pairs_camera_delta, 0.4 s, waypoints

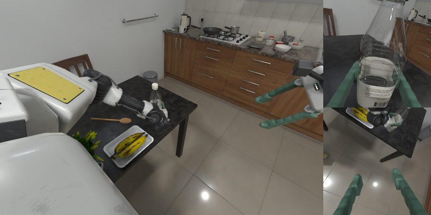R 319 13 439, -32 38 87, 11 -89 43, 70. L -39 -17 936, -15 -41 90, 99 -11 12, 73. Head 42 41. Camera 738, 0 -76 -66

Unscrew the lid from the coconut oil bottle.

R: position x=+0 y=+0 z=+0 | L: position x=-1 y=+17 z=+15 rotation rx=+0.1 ry=+0.0 rz=-0.3 grip=-6
